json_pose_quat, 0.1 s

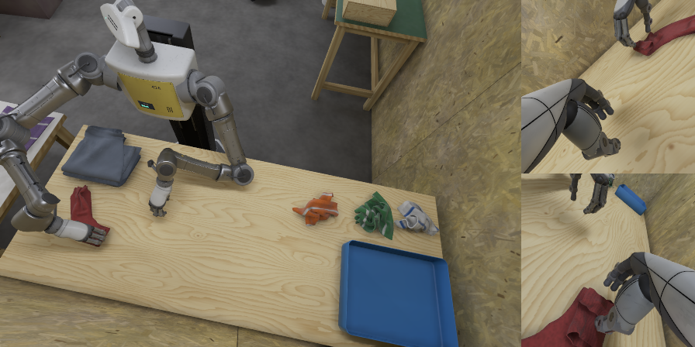R 674 -141 59, 0 0 -100, 8 100 0, 54, tips 13 15 134, 24 86 135, 6 86 135, -12 86 132. L 499 97 71, 0 0 -100, -98 21 0, 43, tips 14 -21 134, 25 -80 135, 6 -81 135, -11 -81 131. Base. Camera 766 507 1150, -43 -1 -90, -17 98 8
{"right": {"position": [0.674, -0.141, 0.059], "rotation": [0.000, 0.039, 0.999, 0.000], "gripper": 0.054, "thumb": [0.013, 0.015, 0.134], "index": [0.024, 0.086, 0.135], "middle": [0.006, 0.086, 0.135], "ring": [-0.012, 0.086, 0.132]}, "left": {"position": [0.499, 0.097, 0.071], "rotation": [0.001, 0.630, -0.777, 0.001], "gripper": 0.043, "thumb": [0.014, -0.021, 0.134], "index": [0.025, -0.080, 0.135], "middle": [0.006, -0.081, 0.135], "ring": [-0.011, -0.081, 0.131]}, "base": [0.000, 0.000, 0.000]}

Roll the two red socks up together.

{"right": {"position": [0.673, -0.133, 0.055], "rotation": [0.000, 0.039, 0.999, -0.030], "gripper": 0.047, "thumb": [0.013, 0.019, 0.134], "index": [0.024, 0.083, 0.135], "middle": [0.006, 0.083, 0.135], "ring": [-0.012, 0.081, 0.132]}, "left": {"position": [0.499, 0.098, 0.071], "middle": [0.006, -0.080, 0.135]}}
